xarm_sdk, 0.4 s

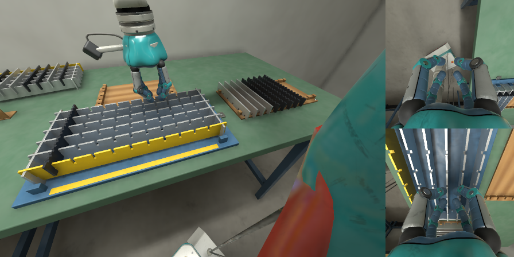R 415 -200 96, -1 -3 -100, 34 -94 2, 19, tips 0 -17 123, 16 0 123, 0 16 123, -16 0 123. L 381 373 165, 0 0 -100, 97 24 0, 27, tips 0 20 123, 20 0 123, 0 -20 123, -20 0 123. Base. Head -44 44. Camera 135 -57 270, 52 -50 -69, -70 -72 0
right.set_servo_cartesian([415.1, -199.7, 96.2, 178.7, 1.2, 20.1])
right.set_gripper_position(131)
right.move_thumb(0.0, -16.7, 123.1)
right.move_index(16.4, 0.0, 123.4)
right.move_middle(0.0, 16.1, 123.0)
right.move_ring(-16.3, 0.0, 122.9)
left.set_servo_cartesian([380.6, 372.6, 164.5, -179.9, 0.2, 103.9])
left.set_gripper_position(185)
left.move_thumb(0.0, 20.5, 123.3)
left.move_index(20.4, 0.0, 123.4)
left.move_middle(0.0, -20.4, 123.2)
left.move_ring(-19.9, 0.0, 123.0)
base.move(0.0, 0.0, 0.0)
head.move(-44.1, 44.0)

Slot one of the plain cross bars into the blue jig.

right.set_servo_cartesian([377.9, -308.0, 94.9, 178.1, 1.7, 20.1])
right.set_gripper_position(132)
right.move_thumb(0.0, -16.8, 123.1)
right.move_index(16.3, 0.0, 123.4)
right.move_middle(0.0, 15.8, 122.8)
right.move_ring(-15.7, 0.0, 123.2)
left.set_servo_cartesian([380.5, 372.7, 164.7, -179.9, 0.2, 103.9])
left.set_gripper_position(186)
left.move_index(20.5, 0.0, 123.4)
left.move_middle(0.0, -19.8, 123.4)
left.move_ring(-20.3, 0.0, 123.5)
base.move(0.2, 0.0, 0.0)
